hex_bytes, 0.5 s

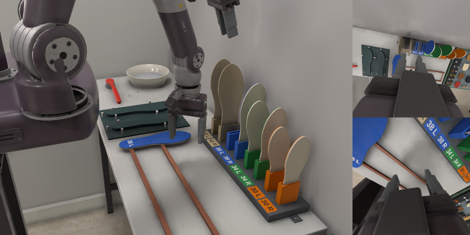R 30 484 833, 0 100 -1, 95 0 -31, 71. L 145 224 957, 28 95 10, 34 0 -94, 28. Base. Camera 598, 0 46 89, 100 0 0

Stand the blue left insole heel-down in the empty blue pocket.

98C4C59518087F7C923F28017F97FC800800800B45800800800
